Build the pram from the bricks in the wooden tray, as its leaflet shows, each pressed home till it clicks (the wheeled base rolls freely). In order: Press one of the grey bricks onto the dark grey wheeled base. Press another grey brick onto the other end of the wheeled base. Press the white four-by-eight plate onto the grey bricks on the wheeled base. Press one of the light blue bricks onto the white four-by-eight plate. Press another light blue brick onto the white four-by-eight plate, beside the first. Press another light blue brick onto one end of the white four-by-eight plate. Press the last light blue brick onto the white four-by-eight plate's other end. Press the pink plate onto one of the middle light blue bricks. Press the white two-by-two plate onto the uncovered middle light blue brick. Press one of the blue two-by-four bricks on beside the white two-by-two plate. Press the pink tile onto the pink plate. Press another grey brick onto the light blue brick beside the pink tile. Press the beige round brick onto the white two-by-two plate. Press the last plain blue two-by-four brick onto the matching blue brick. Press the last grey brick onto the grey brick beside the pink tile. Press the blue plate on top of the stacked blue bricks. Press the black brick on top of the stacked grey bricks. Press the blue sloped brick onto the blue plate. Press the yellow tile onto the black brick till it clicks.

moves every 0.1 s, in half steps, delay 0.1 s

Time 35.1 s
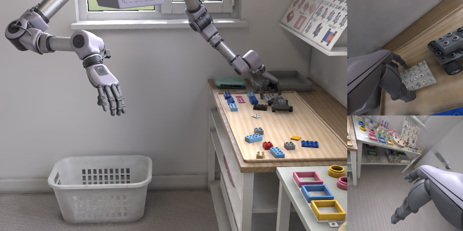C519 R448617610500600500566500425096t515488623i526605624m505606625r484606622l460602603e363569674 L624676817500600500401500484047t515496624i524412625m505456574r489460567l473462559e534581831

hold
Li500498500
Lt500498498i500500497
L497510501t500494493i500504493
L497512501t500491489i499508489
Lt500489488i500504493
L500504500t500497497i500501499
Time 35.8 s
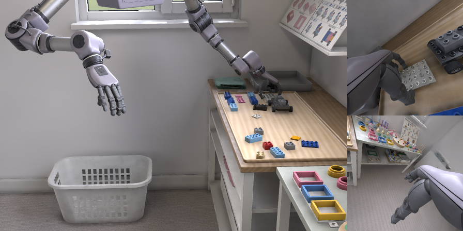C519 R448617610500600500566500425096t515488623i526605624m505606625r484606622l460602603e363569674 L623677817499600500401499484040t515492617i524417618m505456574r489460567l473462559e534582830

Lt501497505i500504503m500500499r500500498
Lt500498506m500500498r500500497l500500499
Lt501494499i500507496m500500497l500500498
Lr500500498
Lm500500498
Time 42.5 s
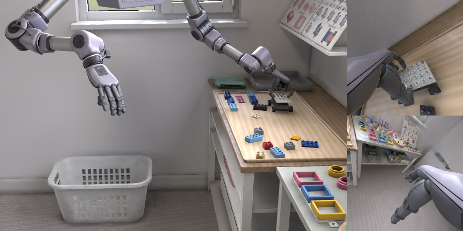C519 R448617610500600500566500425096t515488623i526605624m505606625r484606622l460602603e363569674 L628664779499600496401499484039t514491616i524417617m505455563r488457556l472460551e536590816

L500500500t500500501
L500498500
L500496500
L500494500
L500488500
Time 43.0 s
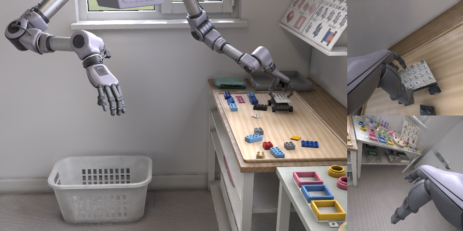C519 R448617610500600500566500425096t515488623i526605624m505606625r484606622l460602603e363569674 L628664779499600496401499484040t514491617i524417617m505455563r488457556l472460551e536590816

L500482500t501499499m500501505r500502504l500502503
L500476500m500501506r500503506l501502505
L500476500m500500506r500503507l501502506
L500484500m500500506r500501505l500501505
Lm500501505r500500504
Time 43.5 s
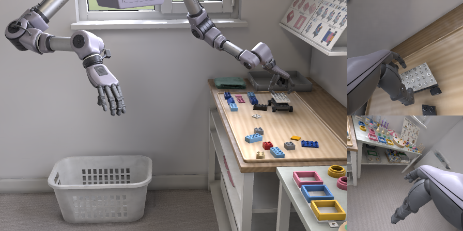C519 R448617610500600500566500425096t515488623i526605624m505606625r484606622l460602603e363569674 L627659779500600496401499484039t515490617i524417617m505456568r489460562l473462556e536588820

Lm500501504l500500502
hold
hold
Lt500502501i500497503m500500504
Lt500508506i501489507m500495523
Lt500516508i501485508m500472544
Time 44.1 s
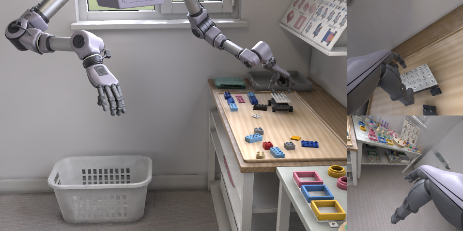C519 R448617610500600500566500425096t515488623i526605624m505606625r484606622l460602603e363569674 L627658779499600496401499484039t515491617i524416618m505457575r489460566l473462559e537587820

Lt500517505i501485504m500448544
Lt500513500m500445526
Li501494499m500463507
Lm500484500
hold
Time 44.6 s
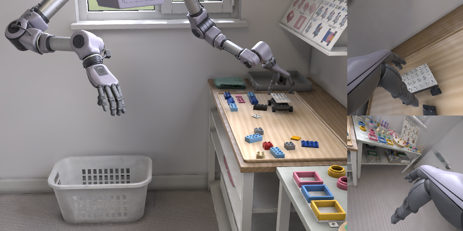C519 R448617610500600500566500425096t515488623i526605624m505606625r484606622l460602603e363569674 L627658779499600496401499484096t515511623i526396625m505399626r489460566l473462559e537587820

hold
Lm500499500
hold
L500498500t500494502i500501501m500501500
L491490500500510500500t500490502i500504501m500504500
L478482500500522500500i499507501m500508500
L463484502502530501500i499507501m500510500
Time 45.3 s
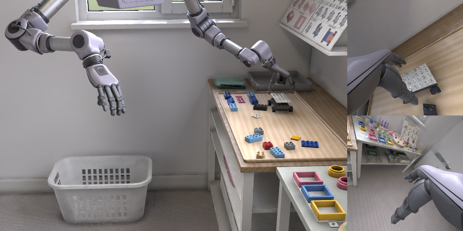C519 R448617610500600500566500425096t515488623i526605624m505606625r484606622l460602603e363569674 L626657779499600496401499489093t515505625i526398625m505397626r489460566l473462559e536587821

L458488499502536501500t500497500i500505500m500510500
L458494499500538500500i500504500m500504500
L460496500500536500500t500498500i500503500m500503500
L458498499500536500500i500501500
L458498499500538500500t500489501i500505501m500507500r500500498l500500499
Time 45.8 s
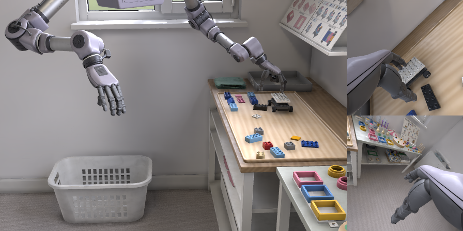C519 R448617610500600500566500425096t515488623i526605624m505606625r484606622l460602603e363569674 L615654779499600498402499521079t515500625i525406626m505407626r489460566l473462559e533579834

L458500499500538500500t500500499i500501500m500501500r500500501l500501500
L458502499500538500500t500497500i500502500m500502500r500500501l500501500
L458502499499536502500t500504499i500499499m500497500r500500501l500500501
L460502500499536502500
L458502499500538500500
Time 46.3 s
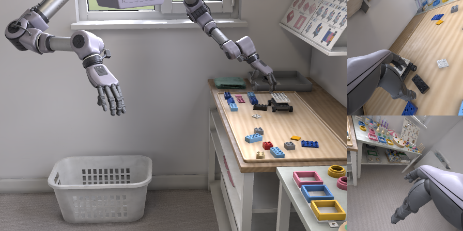C519 R448617610500600500566500425096t515488623i526605624m505606625r484606622l460602603e363569674 L604655778498600499416499554073t515497625i525408626m505409626r489460566l473463560e531572843

L458504499500536500500
L458506499500536500500
L458506499500538500500
L458506499500538500500
L458506499500536500500
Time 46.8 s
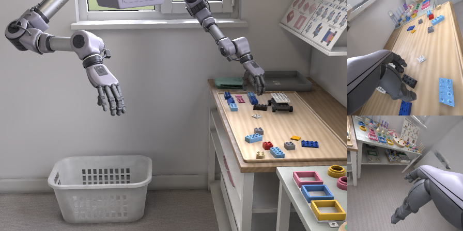C519 R448617610500600500566500425096t515488623i526605624m505606625r484606622l460602603e363569674 L592656778499600500439500580076t515498624i525407625m505408626r489460566l473462560e531566848

L458508499500536500500
L458510499500538500500
L458510499500538500500
L458512499500538500500
L457518501500538500500
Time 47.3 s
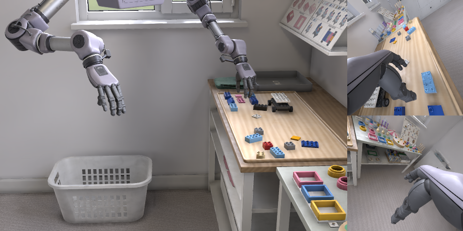C519 R448617610500600500566500425096t515488623i526605624m505606625r484606622l460602603e363569674 L581659778500600500470500595076t515498624i525407625m505408626r489460566l473462560e532562850

L460522500499536502500
L467526499499530502500
L474528498502524501500
L485520499502512501500
L496508500
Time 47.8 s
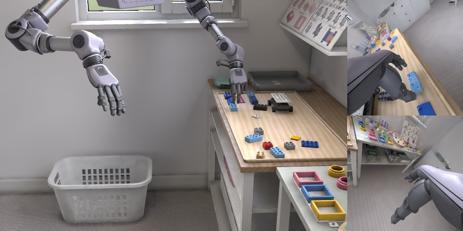C519 R448617610500600500566500425096t515488623i526605624m505606625r484606622l460602603e363569674 L572665777500600500497500600076t515498624i525407625m505408626r489460566l473462560e531565848

hold
hold
hold
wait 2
L500512500500504500500
L499524502500506500500
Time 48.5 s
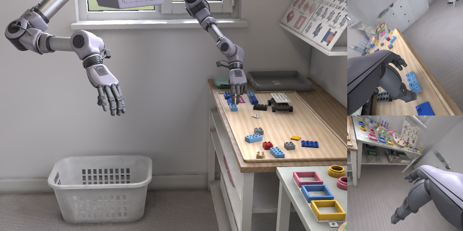C519 R448617610500600500566500425096t515488623i526605624m505606625r484606622l460602603e363569674 L572666778500600500498500600076t515498624i525407625m505408626r489460566l473462560e530566848

L498534499
L500536500
L500532500
L500524500
L500512500
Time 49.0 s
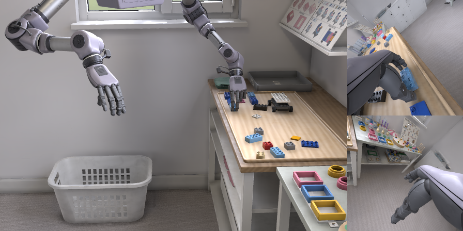C519 R448617610500600500566500425096t515488623i526605624m505606625r484606622l460602603e363569674 L572674778500600500500500600076t515498624i525407625m505408626r489460566l473462560e527573843

hold
hold
Lt500496500i500504500m500503500
Lt500495500i499506500m500505500
Lt500495500
Lt500495500i499506500m500505500
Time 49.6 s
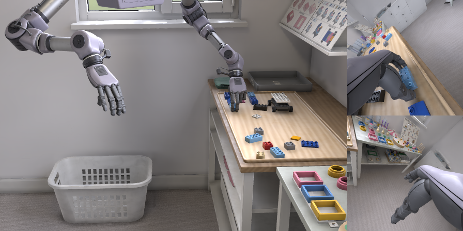C519 R448617610500600500566500425096t515488623i526605624m505606625r484606622l460602603e363569674 L572675778500600500500500600068t515495624i524412625m505412626r489460566l473462560e526575841

Lt500495500i499505500m500505500
Lt500495500i499505500m500505500
Lt500501500i500501500m500505500
Lt501485499i499507500m500507499r500500499l500500499
Lt502468495i499515499m500513497r500500497l500500497
Lt504454488i498521497m500519494
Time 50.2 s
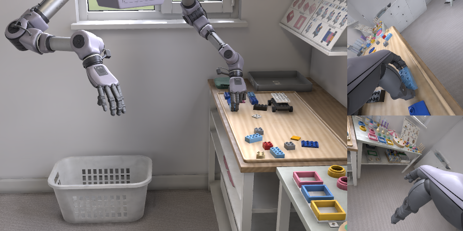C519 R448617610500600500566500425096t515488623i526605624m505606625r484606622l460602603e363569674 L572675778500600500500500600059t515491624i524417625m505417626r489460565l473462559e526575841

L504488500500496500500t504456489r500500497l500500497
L512468499500490500500t504456488i498524496m500522494r500500497l500500498
L524456501500480500500l500500498
L537454498500470500500r500500497l500500498
L542460497498466499500
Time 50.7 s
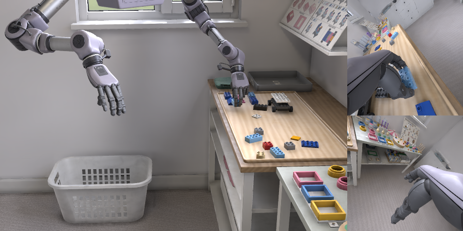C519 R448617610500600500566500425096t515488623i526605624m505606625r484606622l460602603e363569674 L575668778500600501489499599057t513489624i524418625m505417625r489460561l473462555e529570845

L545468496498464499500t506456487r500499497l500499498
L547474497500462500500
L547478497500460500500
L547482497501460498500r500499498l500499498
L547484497501460498500
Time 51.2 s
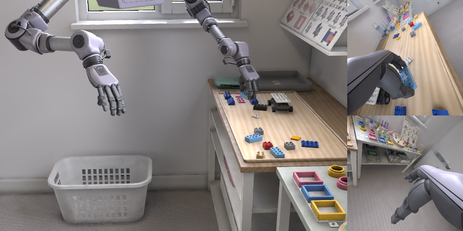C519 R448617610500600500566500425096t515488623i526605624m505606625r484606622l460602603e363569674 L588660777499600500455500589057t514489624i524417625m505417625r488459557l473462553e531566847

L547486497499462497500
L548488498498462499500
L547490499500460500500
L548490498501460498500
L547492497501462498500
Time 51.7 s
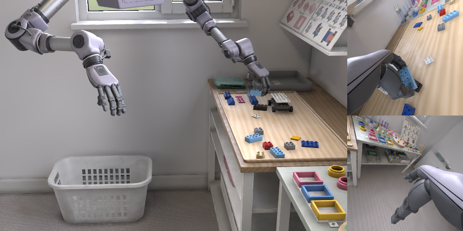C519 R448617610500600500566500425096t515488623i526605624m505606625r484606622l460602603e363569674 L600656776499600499427500568057t514489624i524417625m505417625r488458556l472461551e531571844

L547494497500462500500
L546494498502462501500
L546494498503462499500
L545498496501462498500
L547500497501460498500
